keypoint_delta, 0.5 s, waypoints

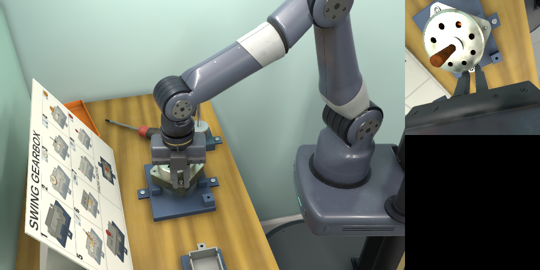R -57 707 701, 1 100 1, 100 -1 3, 14. Base. Camera 791, -1 63 77, 100 1 0

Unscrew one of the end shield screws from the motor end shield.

R502501500507500494491500508 B500500500
